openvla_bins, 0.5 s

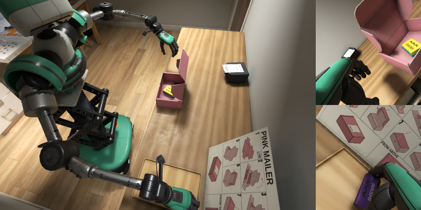R 88 375 668, 5 62 78, 98 11 -15, 96, tips 15 -13 123, 21 104 125, 4 106 125, -13 107 122, -28 105 102. L 70 -330 1085, 19 67 72, -80 -32 51, 57, tips 15 -11 124, 21 -83 125, 4 -83 126, -12 -83 121, -27 -85 109. Base. Camera 1591, -6 -61 -79

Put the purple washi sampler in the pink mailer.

123 126 130 128 128 128 255 128 128 128 128 129 127 128 128 128 128 128 128 128 128 128 128 128 128 128 128 128 151 128 128 128 128 128 128 128 128 128 128 128 128 128 128 128 128 128 128
